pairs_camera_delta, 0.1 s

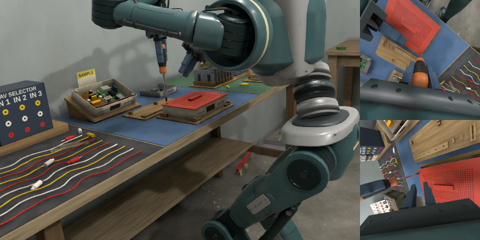R 15 -176 1263, -47 87 -14, 52 40 75, 19. L -61 -212 1194, 9 95 31, -29 33 -90, 29. Base. Camera 376, -8 -95 -31

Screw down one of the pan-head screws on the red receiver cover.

R: position x=+0 y=+0 z=+0 | L: position x=+1 y=-1 z=+1 rotation rx=-2.9 ry=-27.7 rz=-8.8 grip=-29 | base forward=+0 left=+0 turn_left=+0.0
